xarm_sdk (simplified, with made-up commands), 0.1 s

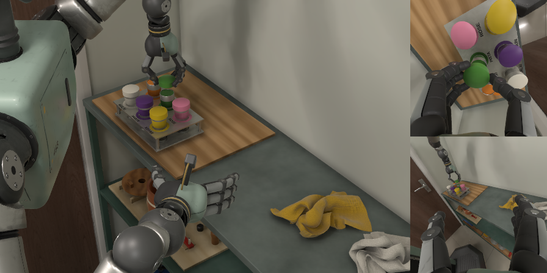R 386 -44 318, 15 94 -30, 97 -19 -13, 126, tips 0 -75 145, 23 74 147, 0 74 147, -23 74 147. L 253 611 151, 4 1 -100, -98 -18 -4, 43, tips 0 27 144, 23 -24 146, 0 -34 147, -23 -22 146. Base. Camera 481 -1030 1122, -6 81 -58, 100 6 -2
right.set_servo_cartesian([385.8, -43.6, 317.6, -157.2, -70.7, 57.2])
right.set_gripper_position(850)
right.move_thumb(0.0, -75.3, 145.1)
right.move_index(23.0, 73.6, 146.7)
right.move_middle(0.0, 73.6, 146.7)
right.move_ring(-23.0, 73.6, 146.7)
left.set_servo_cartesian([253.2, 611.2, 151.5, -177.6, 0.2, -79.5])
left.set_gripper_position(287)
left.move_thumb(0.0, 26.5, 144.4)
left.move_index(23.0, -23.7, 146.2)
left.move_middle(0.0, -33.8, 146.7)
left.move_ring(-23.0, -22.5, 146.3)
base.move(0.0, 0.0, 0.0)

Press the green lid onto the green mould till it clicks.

right.set_servo_cartesian([385.8, -43.8, 317.6, -157.2, -70.8, 57.2])
left.set_servo_cartesian([251.4, 609.5, 140.7, -177.5, -0.3, -79.5])
left.set_gripper_position(187)
left.move_thumb(0.0, -2.5, 132.4)
left.move_index(23.0, -8.9, 141.4)
left.move_middle(0.0, -13.6, 141.7)
left.move_ring(-23.0, -7.7, 141.5)
base.move(0.1, -0.1, 0.0)
